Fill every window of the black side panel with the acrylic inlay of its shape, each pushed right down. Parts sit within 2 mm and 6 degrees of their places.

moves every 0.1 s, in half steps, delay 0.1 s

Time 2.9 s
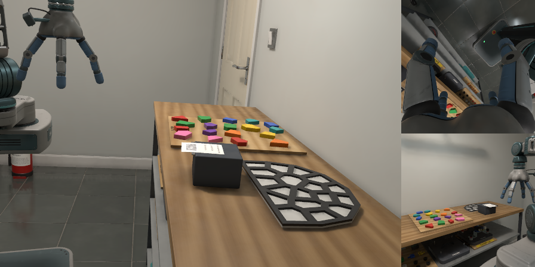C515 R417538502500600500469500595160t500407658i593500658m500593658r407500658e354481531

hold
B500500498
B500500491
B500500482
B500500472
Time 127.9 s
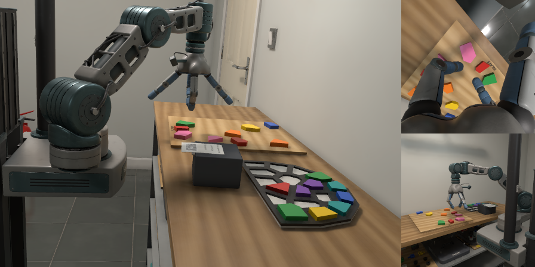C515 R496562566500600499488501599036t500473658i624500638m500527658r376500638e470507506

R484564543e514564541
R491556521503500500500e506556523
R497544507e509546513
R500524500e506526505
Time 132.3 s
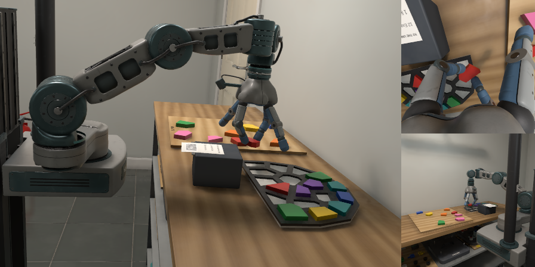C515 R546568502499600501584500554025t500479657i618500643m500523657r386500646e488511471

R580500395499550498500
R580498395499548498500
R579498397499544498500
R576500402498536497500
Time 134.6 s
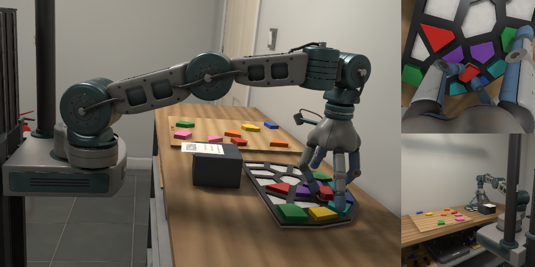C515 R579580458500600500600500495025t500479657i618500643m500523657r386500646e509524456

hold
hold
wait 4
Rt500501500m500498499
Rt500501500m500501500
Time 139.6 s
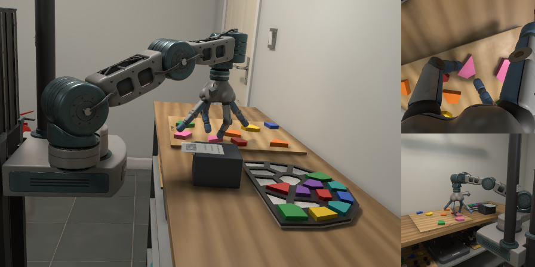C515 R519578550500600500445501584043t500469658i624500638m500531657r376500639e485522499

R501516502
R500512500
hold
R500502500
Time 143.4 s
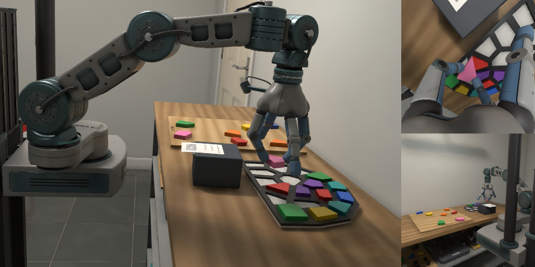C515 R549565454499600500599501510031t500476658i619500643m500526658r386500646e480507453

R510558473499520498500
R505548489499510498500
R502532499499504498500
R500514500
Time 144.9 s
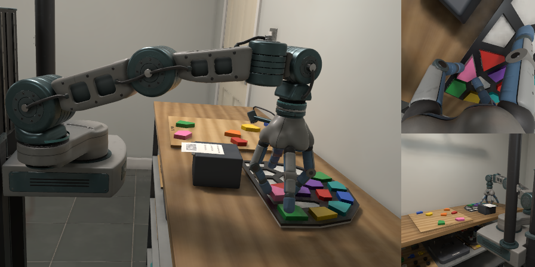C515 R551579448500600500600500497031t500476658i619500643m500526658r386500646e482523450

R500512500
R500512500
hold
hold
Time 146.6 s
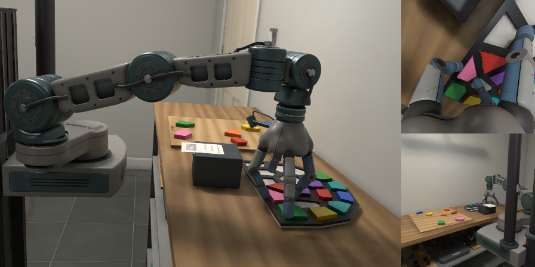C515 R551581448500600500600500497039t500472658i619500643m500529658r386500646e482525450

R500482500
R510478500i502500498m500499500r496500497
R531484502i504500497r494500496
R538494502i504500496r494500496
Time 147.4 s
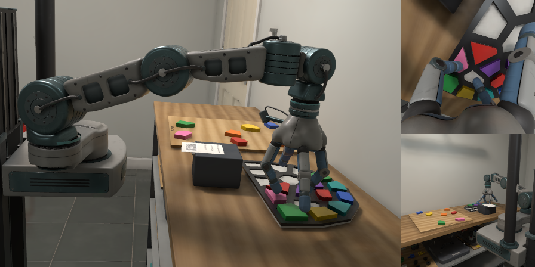C515 R558579449500600500600500497039t500471658i623500639m500529658r377500639e488522450

R500508500
hold
hold
R501480509t500488500m500510500
R503454522500502500500t500486500
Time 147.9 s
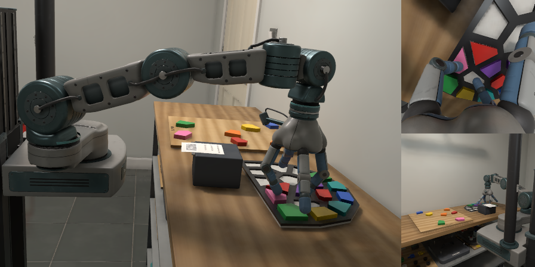C515 R558579449499600500600501497039t500471657i624500639m500529658r376500638e489522450

R508444556499504498500t500491500
R513456591500506500500t500498500
R517476618500508500500t500501500
R519492627500508500500
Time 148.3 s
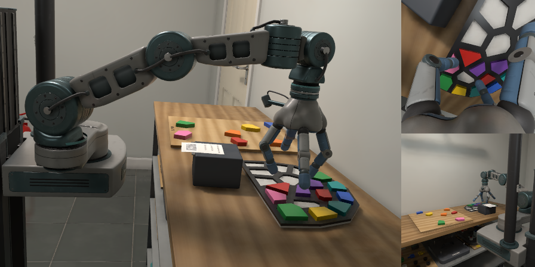C515 R560569464500600500600500493060t500460658i624500639m500538658r376500638e491513459

R517498628500508500500t500501500
R518498629500510500500
R519500631500512500500
R518500629502512499500
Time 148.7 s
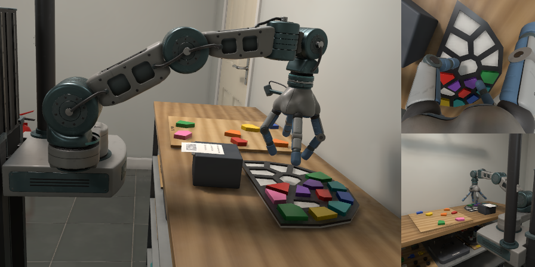C515 R563569488499600500599501487059t500461657i624500639m500539658r376500638e495512470

R518500629502510499500
R518500629499510498500
R518500629499510498500
R517500628500510500500
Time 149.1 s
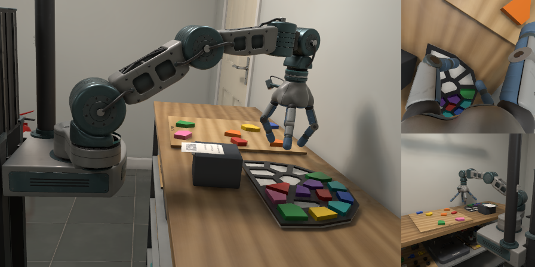C515 R567569516500600500598500478059t500461657i624500639m500539658r376500638e503513486

R516500623500508500500
R517504618502506499500
R514512600502506499500
R511522578
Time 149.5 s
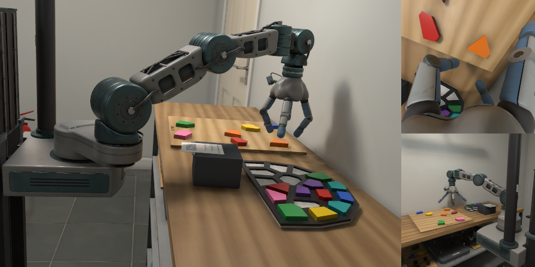C515 R571569543499600500596501472059t500461657i624500639m500539658r376500638e511516505

R506534547
R502536520500502497500
R501522504
R500508500500500500500
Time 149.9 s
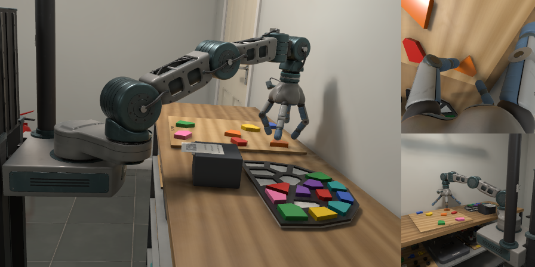C515 R572576555500600500595500469059t500461657i624500639m500539658r376500638e513519514

Re508504487
Re510504483
hold
Re506504488
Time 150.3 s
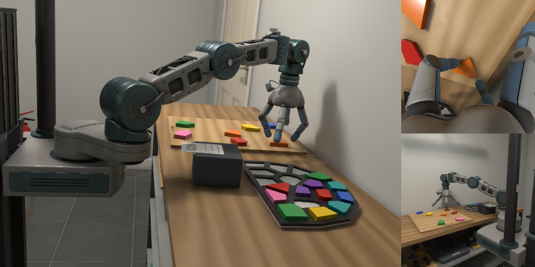C515 R572577555500600500595500470059t500461657i624500639m500539658r376500638e514520513

Re500508497
hold
hold
R500506500
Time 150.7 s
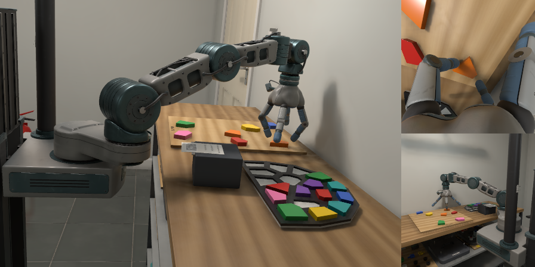C515 R572577554500600500595500470059t500461657i624500639m500539658r376500638e514521513

R500514500e497496500
R500518500
R500514500
R500510500
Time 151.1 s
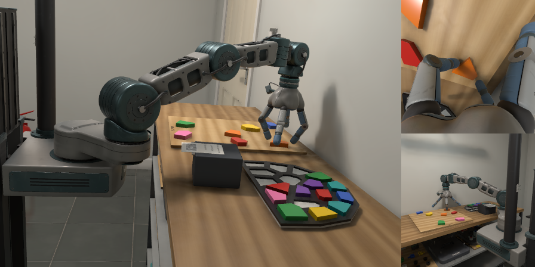C515 R572579554500600500595500470059t500461657i624500639m500539658r376500638e514521513

R500506500
Re497478502
R500502500
hold
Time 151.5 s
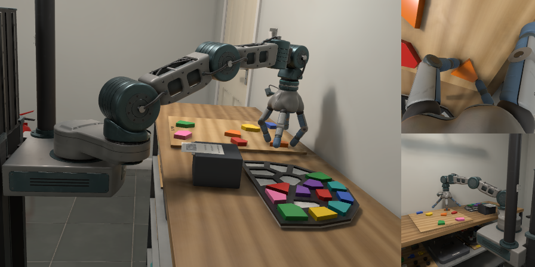C515 R572581554500600500595500470059t500461657i624500639m500539658r376500638e514519513

Rt500505500m500494499
hold
Rt500505500m500494500
Rt500505500m500495500
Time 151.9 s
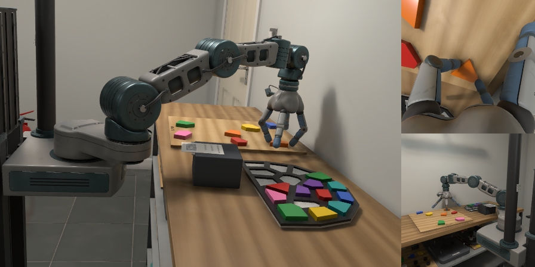C515 R572581555500600500595500470050t500465657i624500639m500534657r376500638e514518513

Rt500503499m500496499r501500501
Rt500502499i497500502r503500503
Ri496500503r504500503
Ri495500504r504500503
Ri495500504r504500503
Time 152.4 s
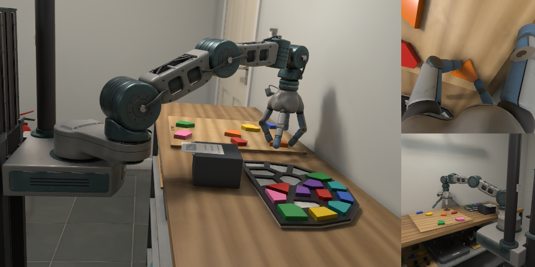C515 R572581555500600500595500470048t500466657i620500641m500533658r380500642e514518513

Rr506500505
Ri496500504r505500504
R500496500
R500478500
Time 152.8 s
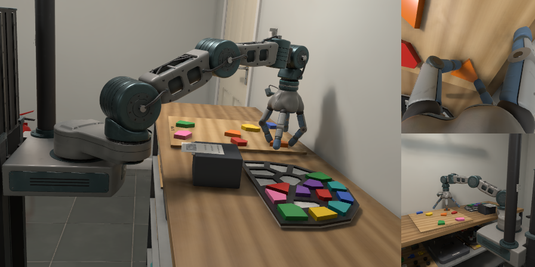C515 R572581555500600500595500470048t500466657i616500645m500533658r385500646e514518513

R494458495500506500500i501500499r501500501
R471454476500524500500i503500497e468436476
R448460454500542500500
R444474434500556500500
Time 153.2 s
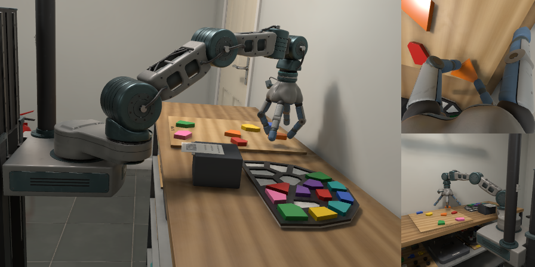C515 R567572550500600500589500454048t500466657i617500644m500533658r386500647e508508508

R454488425500564500500
R470498423501566502500
R486498424501566502500
R496500425500566503500
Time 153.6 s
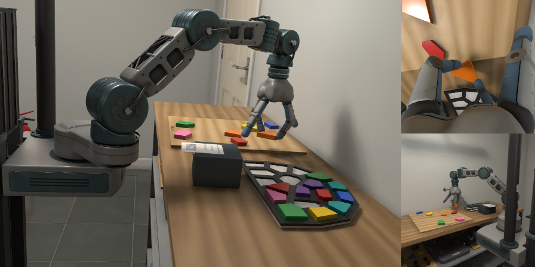C515 R560570535501600500562500421048t500466657i618500644m500533658r386500647e499502498

R500500427498566501500
R502500427500568500500
R505498428500568500500e488496462
R508500425500566500500e492500464
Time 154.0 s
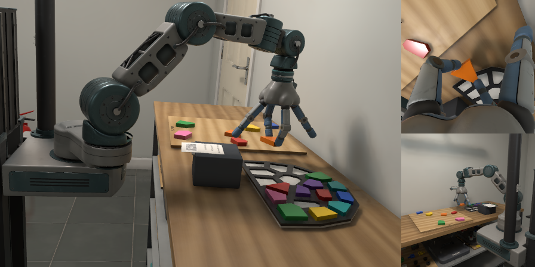C515 R560570517500600500509500400048t500466657i618500644m500533658r386500647e495499486

R513500425498566501500e497502468
R528502426498566501500e513508474
R545506432500564500500e524516475
R555514446500554500500
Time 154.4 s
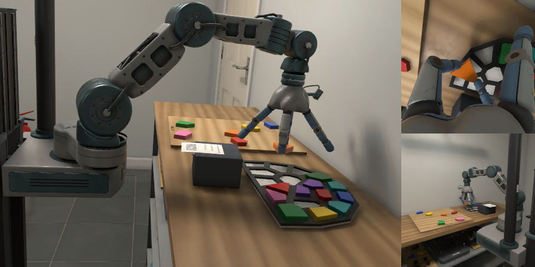C515 R566571502500600500461500408048t500466657i618500644m500533658r386500647e497500480

R554522462500540500500
R538530481500524500500
R517530493499512498500
R504518499
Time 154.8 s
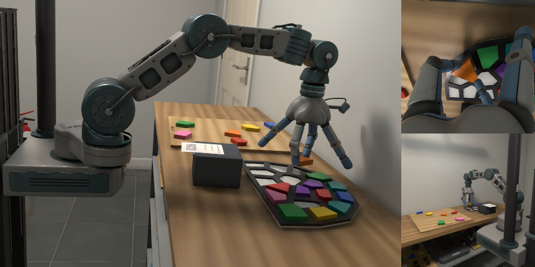C515 R574577496499600500442500419048t500466657i618500644m500533658r386500647e505505479

R501506502
hold
hold
R500500500500502500500
R500500500
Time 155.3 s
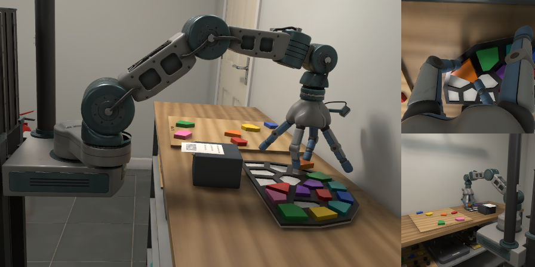C515 R574577496500600500442500419048t500466657i618500644m500533658r386500647e505505480

hold
hold
R500506500
R500512500
R500514500
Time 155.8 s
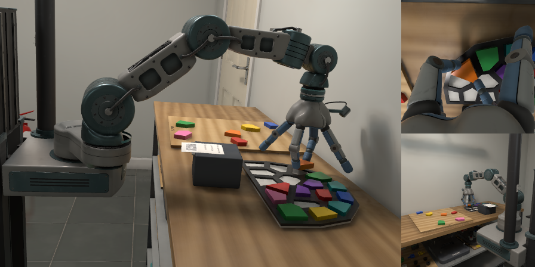C515 R574578496500600500441500419048t500466657i618500644m500533658r386500647e505506480

R500512500
R500510500
R500510500
hold
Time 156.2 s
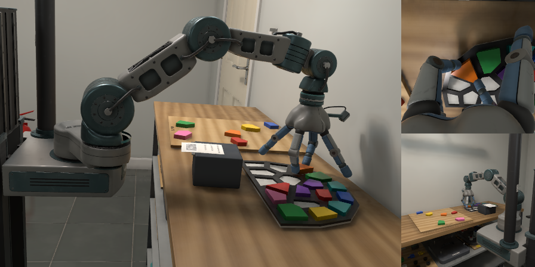C515 R575581496500600500441500419048t500466657i618500644m500533658r386500647e505506480

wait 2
Rt500501500m500498499
Rt500499500m500501500
Rt500498500m500502500
Rt500497500m500503500
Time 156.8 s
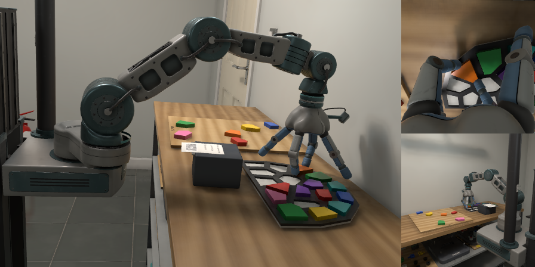C515 R574582496500600500441500419050t500466658i618500644m500534658r386500647e505506480

Rt500498500
Ri503500497r495500496
R500494500i504500496r492500494
R500482500i505500496r492500493
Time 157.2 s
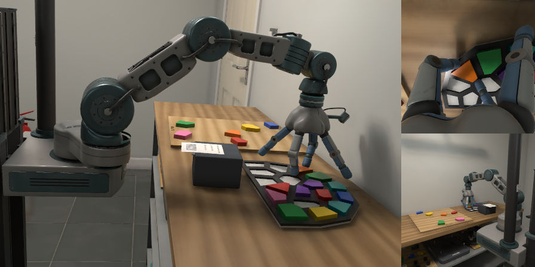C515 R575581496500600500441500419054t500463658i620500642m500537658r383500644e505506480

R491476491r494500495
R478484472i502500498
R473494465i502500498r498500498
R479500473
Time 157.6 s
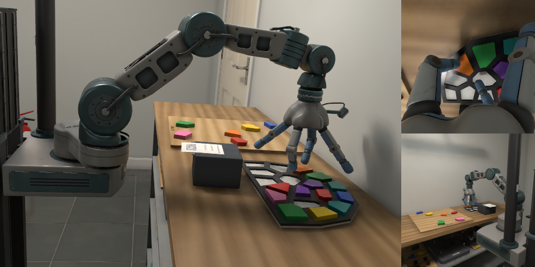C515 R571578491500600500441500419054t500463658i623500639m500537658r377500639e501503477

R488508486i501500499r499500499
R497514495
R499514498
hold
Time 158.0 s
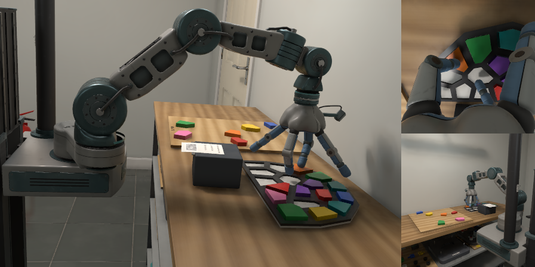C515 R569579490500600500441500419054t500464657i624500638m500537658r376500639e500503475

hold
hold
R496480508t500498501m500501500
R492454520498498501500
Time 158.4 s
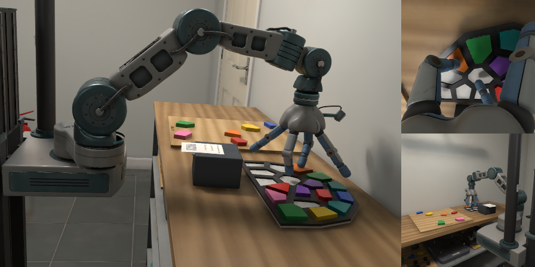C515 R569578490500600500441500419055t500463658i624500638m500537658r376500638e499502475

R480446551500494500500t500499500e487486519
R467458582500492500500e476488529
R459478605500490500500
R456492617500488500500
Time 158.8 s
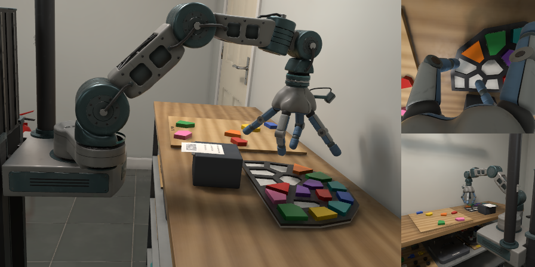C515 R563569506501600500446501416056t500462658i624500638m500538658r376500638e495499481

R454500618500486503500
R454500618501484502500
R454500618500484500500
R454500618500484500500e494506553
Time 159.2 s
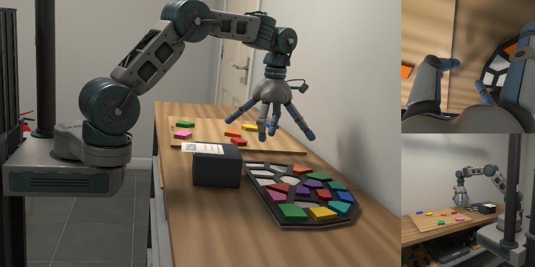C515 R554569529500600500454500411056t500462658i624500638m500538658r376500638e493497490

R454500618500486500500e500514559
R453500617501486502500
R455500613501488502500
R459502605500490500500
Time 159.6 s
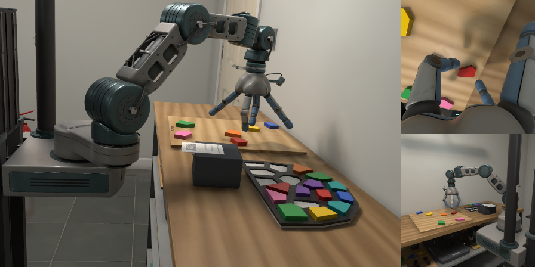C515 R544569554500600500464500407056t500462658i624500638m500538658r376500638e492499502

R465512589500492500500
R472522571502492499500
R484530540
R493534517
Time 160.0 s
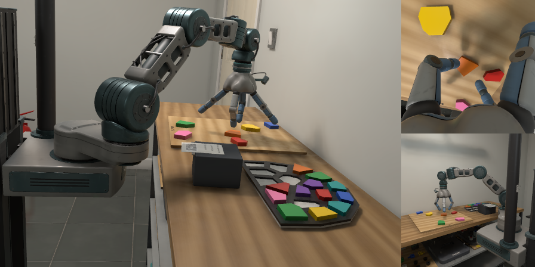C515 R537573572500600500469500405056t500462658i624500638m500538658r376500638e493501514

R498524504
hold
R500500500
hold
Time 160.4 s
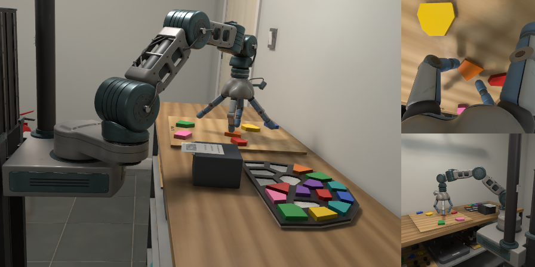C515 R536577573500600500469500405056t500462658i624500638m500538658r376500638e493502516

hold
R500506500
R500514500
R500518500
R500516500
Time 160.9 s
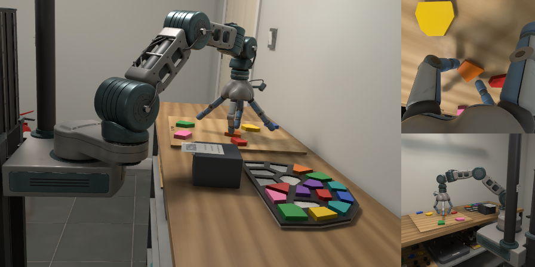C515 R536579573500600500469500405056t500462658i624500638m500538658r376500638e493503516

R500510500
R500506500
hold
hold
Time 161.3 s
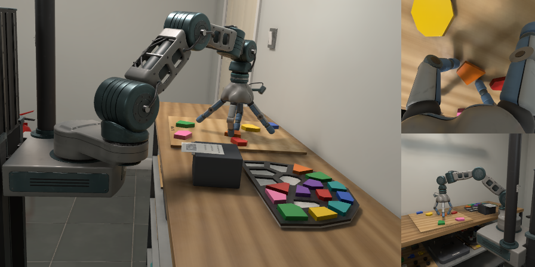C515 R536581573500600500469500405056t500462658i624500638m500538658r376500638e493503516

Rt500505500m500495500
hold
Rt500505500m500495500
Rt500505500m500495500
Rt500502499i499500501m500497499
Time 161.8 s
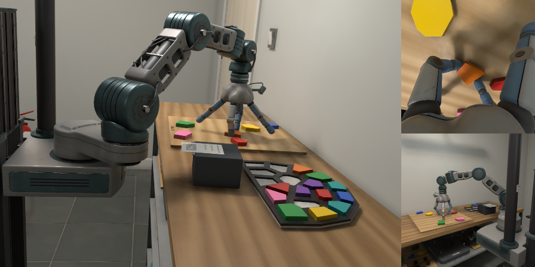C515 R536581573500600500469500405046t500468658i624500638m500533658r376500638e493503516

Rt500502499i497500503m500495498r502500502
Rt500503499i496500504m500494498r504500503
Rt500504499r504500504
Ri497500503r504500504
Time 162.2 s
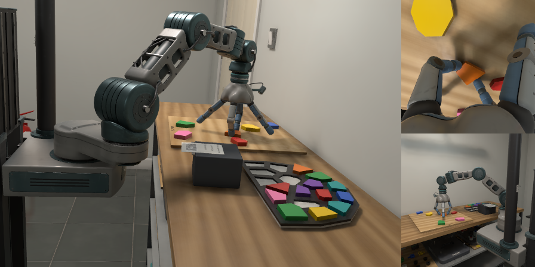C515 R536581573500600500469500405044t500468657i621500641m500532657r380500641e493503516

Rr505500504
Rr502500502
R500496500
R499476498r501500501
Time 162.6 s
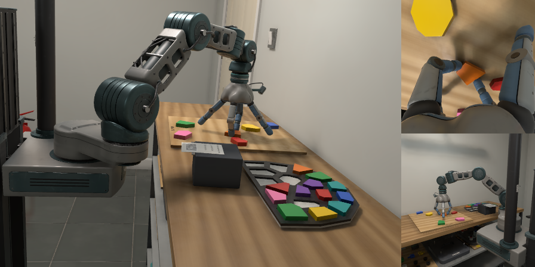C515 R536580573500600500469500405044t500469657i619500643m500532657r383500644e493503516

R501456492500502500500r500500499e500492490
R506448464500510503500e496488471
R509454430500518503500
R514470399498526504500
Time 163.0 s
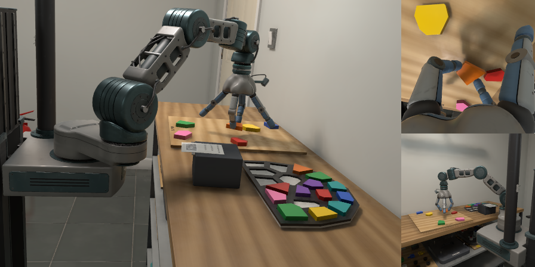C515 R537572568500600500465500407044t500469657i619500643m500532657r383500644e493501513

R516488381499532506500
R519500371497538507500
R518500372496540505500
R517500382496540505500e488474442
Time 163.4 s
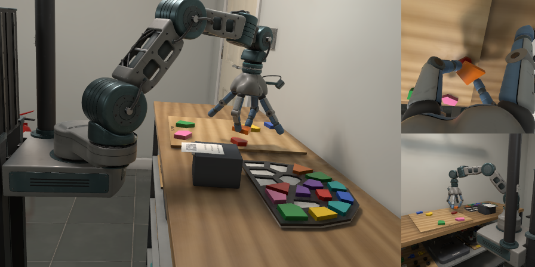C515 R541569539496600499439497421044t500469657i619500643m500532657r383500644e489495494

R517500390495538506500e494456457
R517500390495540506500e495452469
R516500384495542506500e494466470
R515498376493542505500e496482471
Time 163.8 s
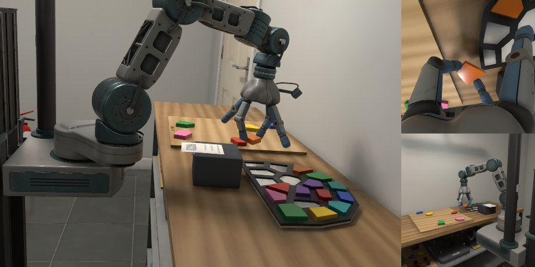C515 R544569517492600499421493439044t500469657i619500643m500532657r382500644e488488487

R518500372492542506500
R517500378493538505500
R517500385493532505500
R514508402494524502500
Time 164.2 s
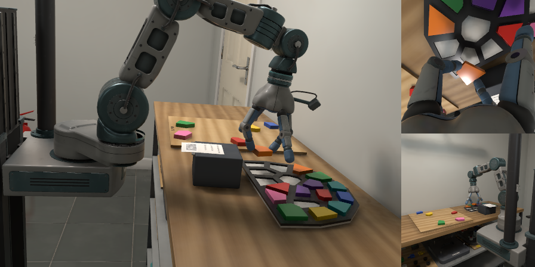C515 R548569490487599498407488466044t500469657i619500643m500532657r382500644e487486479

R512524423496518501500
R507532448496512501500
R504536475
R501526494498502501500
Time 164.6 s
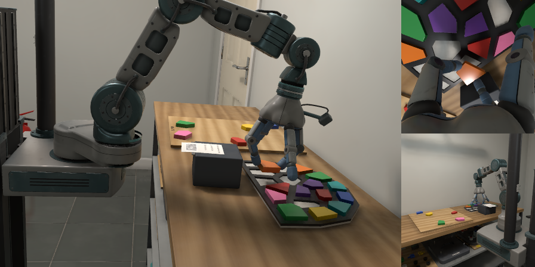C515 R550575475486599497404485478044t500469657i619500643m500532657r382500644e490488474

R500512500
hold
hold
hold
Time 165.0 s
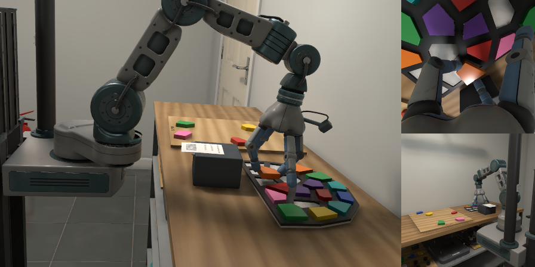C515 R550577475485599497403485479044t500469657i619500643m500532657r382500644e492488474

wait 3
R500502500
R500506500
R500510500
R500512500
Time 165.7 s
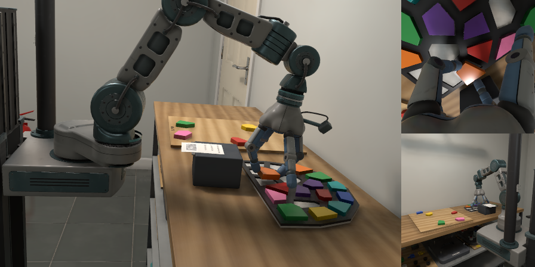C515 R550578475485599497403485479044t500469657i619500643m500532657r382500644e492489474

R502510499
R502510499
R500506500
hold
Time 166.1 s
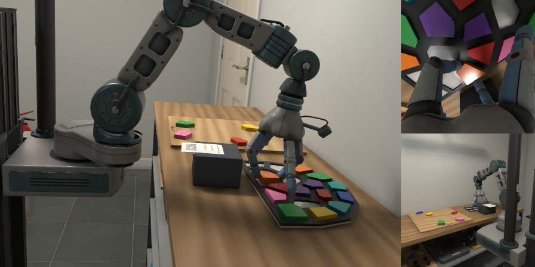C515 R550580475485599497403485479044t500469657i619500643m500532658r382500644e493489474

hold
hold
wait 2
R501498502500502500500
R501498502500504500500
